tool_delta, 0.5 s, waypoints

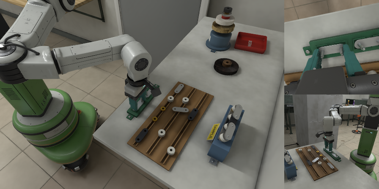R -44 553 478, -4 100 7, 56 -3 83, 49. Base. Camera 593, -4 73 68, 100 5 0

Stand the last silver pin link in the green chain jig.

R502501502503492500490 B500500500
